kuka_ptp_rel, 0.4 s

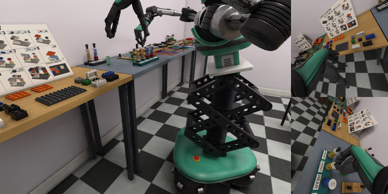R joints 124 59 -99 114 106 -57 -6, 500 -112 937, -1 -1 -100, 51 86 -1, 3, tips 14 36 124, 24 53 126, 6 55 125, -9 40 61, -21 40 55. L joints 120 114 -68 130 92 -89 27, 361 432 1021, -1 -1 -100, -98 -19 1, 96, tips 15 12 123, 21 -106 124, 4 -106 125, -13 -107 122, -28 -104 102. Torso joints 148. Base. Camera 139 951 1042, 29 -87 -41, -95 -30 -3

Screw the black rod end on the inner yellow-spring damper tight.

R: PTP_REL {A1 7.25, A2 -5.57, A3 -5.10, A4 9.26, A5 -26.96, A6 -12.55, A7 62.61}
R: GRIP(0.0)
R: SET_ring({ring_x 0.0, ring_y 0.0, ring_z -1.5})
R: SET_little({little_x -0.3, little_y -0.1, little_z -1.0})
L: PTP_REL {A1 0.01, A2 0.08, A3 -0.02, A4 -0.01, A5 0.03, A6 0.03, A7 -0.08}
